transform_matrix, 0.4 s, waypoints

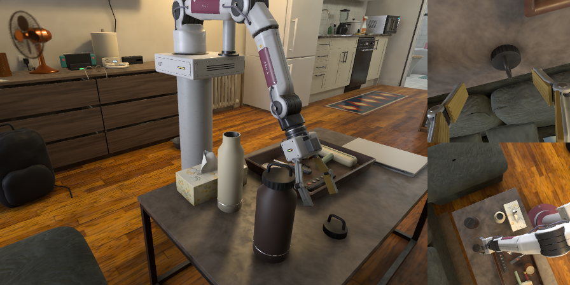R 90 746 102, 5 58 -81, -100 9 0, 101. Camera 726 1049 538, -58 -72 -39, -78 63 0
matrix: -0.075 -0.996 0.053 0.090 -0.808 0.092 0.582 0.746 -0.585 0.001 -0.811 0.102; gripper: 0.101

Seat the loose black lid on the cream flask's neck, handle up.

matrix: -0.054 -0.997 0.048 0.077 -0.765 0.073 0.639 0.801 -0.641 -0.002 -0.767 0.025
